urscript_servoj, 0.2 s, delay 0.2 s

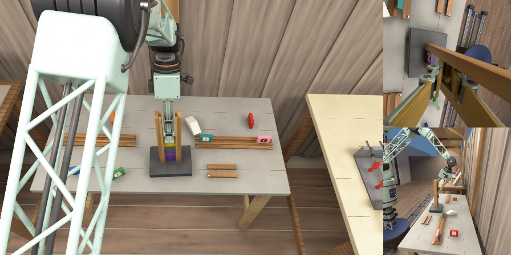R joints 10 53 85 -6 68 -99, 764 -161 200, -44 -1 -90, -90 -4 44, 17. Torso joints 155. Base. Camera 232 -202 1017, 57 -4 -82, -2 -100 4
servoj([0.1746, 0.9218, 1.4772, -0.0984, 1.1926, -1.7321])
rq_move(230)
set_torso([0.155])
set_base([0.000, 0.000, 0.0000])

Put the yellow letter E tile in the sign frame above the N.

servoj([0.1745, 0.9826, 1.4763, -0.1003, 1.1358, -1.7254])
rq_move(240)
